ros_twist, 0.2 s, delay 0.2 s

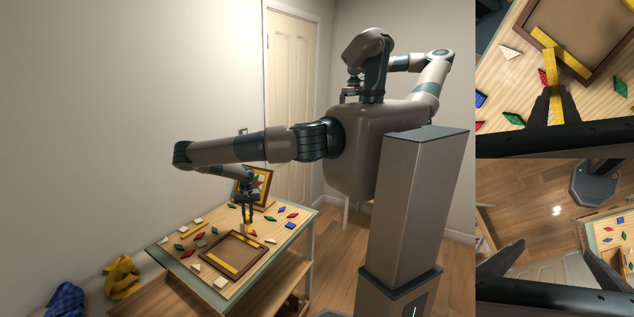R 489 -410 531, 0 0 -100, 0 100 0, 128. L 458 278 83, 0 0 -100, 31 95 0, 22. Base. Camera -470 687 763, 88 -36 -32, -39 -92 -6

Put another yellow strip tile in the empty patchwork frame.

right_twist: {linear: {x: 0.000, y: 0.000, z: 0.000}, angular: {x: 0.00, y: 0.00, z: 0.00}}
right_gripper: {position: 0.128}
left_twist: {linear: {x: -0.023, y: 0.154, z: 0.002}, angular: {x: -0.01, y: 0.05, z: -0.73}}
left_gripper: {position: 0.000}
cmd_vel: {linear: {x: 0.000, y: 0.000}, angular: {z: 0.00}}
